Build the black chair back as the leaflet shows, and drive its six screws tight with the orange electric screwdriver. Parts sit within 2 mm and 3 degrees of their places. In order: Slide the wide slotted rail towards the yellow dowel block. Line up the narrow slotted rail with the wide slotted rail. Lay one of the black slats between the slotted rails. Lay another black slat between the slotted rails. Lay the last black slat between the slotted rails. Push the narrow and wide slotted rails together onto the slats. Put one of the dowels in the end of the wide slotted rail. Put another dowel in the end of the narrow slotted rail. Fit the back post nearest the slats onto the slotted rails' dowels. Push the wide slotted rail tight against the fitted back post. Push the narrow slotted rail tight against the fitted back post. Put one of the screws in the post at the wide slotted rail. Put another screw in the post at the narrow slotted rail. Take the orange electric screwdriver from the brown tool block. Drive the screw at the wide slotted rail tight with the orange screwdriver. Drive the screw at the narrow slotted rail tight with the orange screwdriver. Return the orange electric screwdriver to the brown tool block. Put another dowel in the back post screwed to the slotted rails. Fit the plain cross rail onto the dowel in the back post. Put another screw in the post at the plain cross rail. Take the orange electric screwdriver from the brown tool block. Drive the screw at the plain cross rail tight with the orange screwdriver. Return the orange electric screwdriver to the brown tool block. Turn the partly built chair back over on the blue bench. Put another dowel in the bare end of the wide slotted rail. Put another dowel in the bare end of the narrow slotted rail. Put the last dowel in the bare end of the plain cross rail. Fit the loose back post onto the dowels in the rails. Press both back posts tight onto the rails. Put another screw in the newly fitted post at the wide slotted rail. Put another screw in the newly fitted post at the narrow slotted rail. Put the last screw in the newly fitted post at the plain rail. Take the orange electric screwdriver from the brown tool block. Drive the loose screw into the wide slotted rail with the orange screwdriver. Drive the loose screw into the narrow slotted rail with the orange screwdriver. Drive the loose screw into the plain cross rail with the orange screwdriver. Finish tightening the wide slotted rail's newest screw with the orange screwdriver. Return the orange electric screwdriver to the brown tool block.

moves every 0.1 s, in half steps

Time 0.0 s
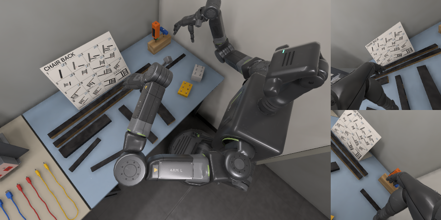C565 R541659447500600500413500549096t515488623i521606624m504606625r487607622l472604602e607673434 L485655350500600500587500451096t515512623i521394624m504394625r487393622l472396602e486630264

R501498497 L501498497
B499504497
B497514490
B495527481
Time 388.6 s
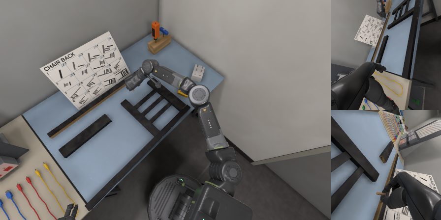C565 R465707387473591533426502433000t515537624i517555626m506545563r490543556l478542551e553652341 L424694216474597497510500401096t515512623i524395624m506394625r490460566l479461559e451670121

hold
hold
hold
R503498475493500494500 L515506516501492497500t500497501i500503501m500503500
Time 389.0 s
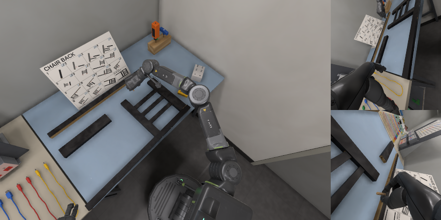C565 R466707387473591532426502433000t515537624i517555626m506545563r490543556l478542551e553652341 L424694217474597497511500401096t515512623i523395624m506394625r490460566l479461559e451670121

R505502448489498487500 L527516536502484495500t500492501i500509501m500509500
R508506424482498481500 L541528555505476491500t500489501i500512501m500512500
R511508408476498477500 L547532563504470490500t500488500i500511500m500512500
R510506401475498475500 L551534570504468490500t500489500i500510499m500512500
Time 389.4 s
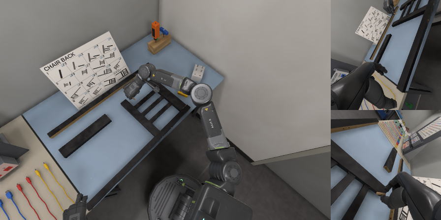C565 R467709372484597521427503432000t515537624i517555626m506545563r490543556l478542551e555649341 L431699227480598496526501403080t515501624i523407626m506406625r490460566l479461559e446673129

R509506398475498475500e496498500 L552534572506468489500t500488500i500510500m500512500
R511508399474498474500e490498497 L554534571506466489500t500487500i500511500m500512500
R511510399473498474500 L554534571506466489500t501493500i500502500m500502500
R510508399473498476500 L551534570506468489500t501480498i500509500m500508499r500499498l500499498
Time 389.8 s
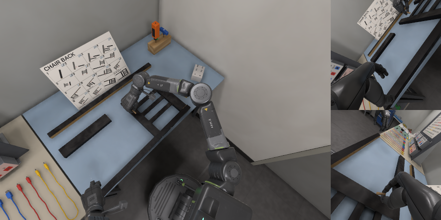C565 R470712348504600500429503430000t515537624i517555626m506545563r490543556l478542551e553648341 L444708244491599497551502414054t515487624i523418625m506418625r490460566l479461559e440679148

R510510399473496476500 L551534568504468490500t500499500i500503500m500503500r500499500l500499500e492528598
R510508399475496475500 L551534568504468490500t500491499i500507499m500507499r500500499e499526600
R510510399475498475500 L549532564505470491500t500507501i500499500m500500501r500500501l500500501e505528593
R510512399474498474500 L537526550506476493500i500499500m500499500e507524572
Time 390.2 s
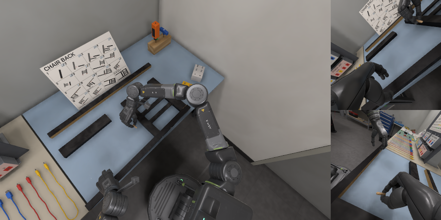C565 R472714326522596482430502428000t515537624i517555626m506545563r490543556l478542551e549647339 L455715258498600499569500428043t515481624i523423625m506423625r490460565l478460559e440686169

R510512399475498475500 L525514531505484496500r500500501
R508510400476498477500 L512506515501492497500m500499500
R509512410477498479500 L505500502
R508518434483498485500
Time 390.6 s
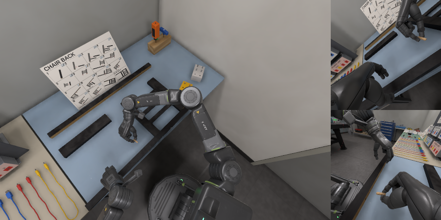C565 R474717308536588468432501427000t515537624i517555626m506545563r490543556l478542551e543650338 L457717261500600499573500432048t515485625i523422625m506421625r490460566l478460559e441687175

R508528460490500491500
R509534479
R510538487
R510534492
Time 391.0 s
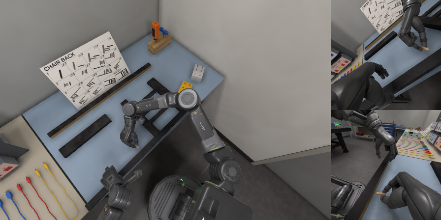C565 R476725302539585464432500427000t515537624i517555626m506545563r490543556l478542551e542654338 L457717261500600499573500431048t515485625i523422625m506421625r490460566l478460559e441688175

R508530493
R505516496
R501506497
hold
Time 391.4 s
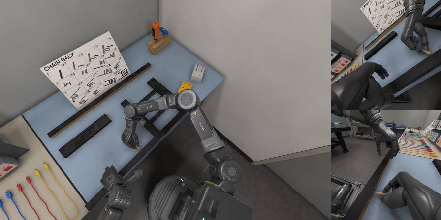C565 R476728302539585464432500427000t515537624i517555626m506545563r490543556l478542551e542656338 L457717261500600499573500431048t515485625i523422625m506421625r490460566l478460559e441688175

hold
R501496497
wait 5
R503498497501504502500 L501516497
R505498496503510503500 L499534498
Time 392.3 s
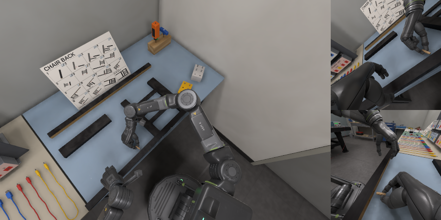C565 R476728301538585464431500427000t515537624i517555626m506545563r490543556l478542551e542656338 L457718261500600500573500431048t515485625i523422625m506421625r490460566l478460559e441688175

R507498497503512503500 L501544497
R506498498503510503500 L501540497
R505498496503508503500 L501534497
R505498496503508501500 L499522498t500496500i500503500m500503500
